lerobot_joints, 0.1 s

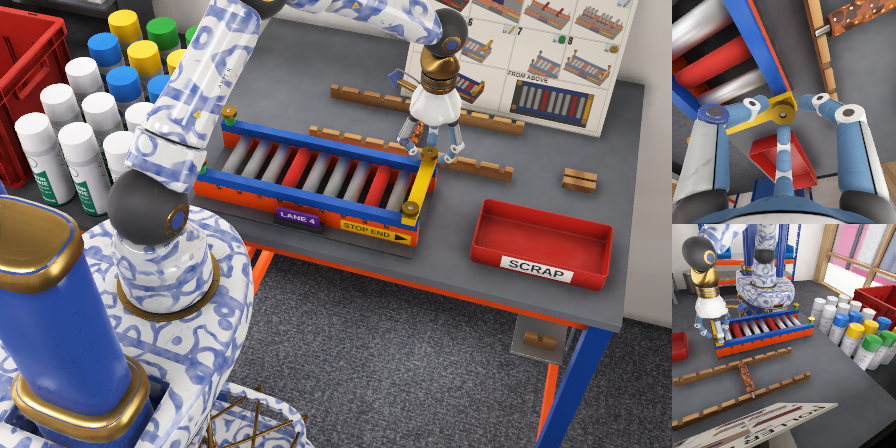R joints 10 45 -37 87 29 59 -4, 493 -294 105, -1 0 -100, 64 -77 -1, 39, tips 0 -28 146, 24 13 147, -24 13 146. Torso joints 539. Base. Camera -529 -518 1077, 61 25 -75, 36 -93 -1
{"j1.pos": 10.0, "j2.pos": 44.8, "j3.pos": -36.9, "j4.pos": 86.6, "j5.pos": 29.3, "j6.pos": 58.9, "j7.pos": -4.2, "grip.pos": 28, "thumb_x.pos": 0.0, "thumb_y.pos": -27.9, "thumb_z.pos": 146.1, "index_x.pos": 24.2, "index_y.pos": 13.5, "index_z.pos": 146.5, "middle_x.pos": -24.0, "middle_y.pos": 13.5, "middle_z.pos": 146.4, "t1.pos": 538.8, "forward.pos": 0.0, "left.pos": 0.0, "turn_left.pos": 0.0}

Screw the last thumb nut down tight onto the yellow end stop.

{"j1.pos": 14.6, "j2.pos": 42.9, "j3.pos": -29.7, "j4.pos": 86.4, "j5.pos": 23.6, "j6.pos": 57.6, "j7.pos": -29.3, "grip.pos": 28, "thumb_x.pos": 0.0, "thumb_y.pos": -28.2, "thumb_z.pos": 146.1, "index_x.pos": 23.6, "index_y.pos": 13.1, "index_z.pos": 146.5, "middle_x.pos": -24.1, "middle_y.pos": 13.5, "middle_z.pos": 146.3, "t1.pos": 538.8, "forward.pos": 0.0, "left.pos": 0.0, "turn_left.pos": 0.0}
